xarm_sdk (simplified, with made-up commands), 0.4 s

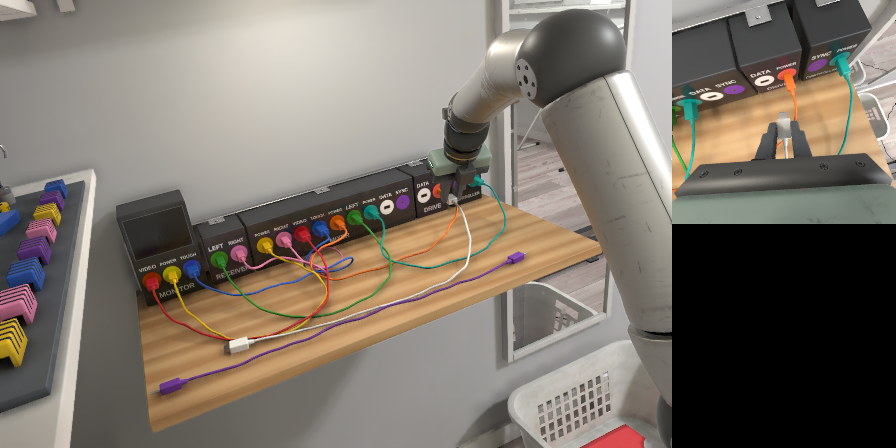R 591 -321 80, 43 -25 -87, -51 -86 0, 19. Base. Camera -17 473 482, 72 -57 -40, -66 -73 -15
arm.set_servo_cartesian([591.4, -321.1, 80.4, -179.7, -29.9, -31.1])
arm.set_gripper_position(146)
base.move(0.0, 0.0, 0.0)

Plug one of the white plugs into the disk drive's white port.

arm.set_servo_cartesian([612.9, -317.9, 66.5, -179.8, -30.4, -19.7])
arm.set_gripper_position(0)
base.move(0.0, 0.1, 0.0)
